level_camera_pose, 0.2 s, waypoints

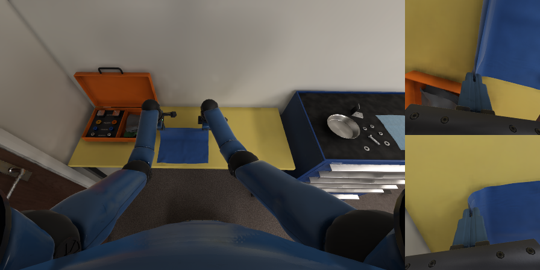R 17 788 552, -6 98 19, -1 19 -98, 3. L -231 788 552, 0 98 19, -1 19 -98, 2. Base. Head 0 57. Camera 887, 0 84 54, 100 0 0
R504697388494598519499519402003 L442697388500598519499519402002 B500500500 E500500

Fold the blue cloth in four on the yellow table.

R503697383498599516499516401006 L442697383500599517499517401000
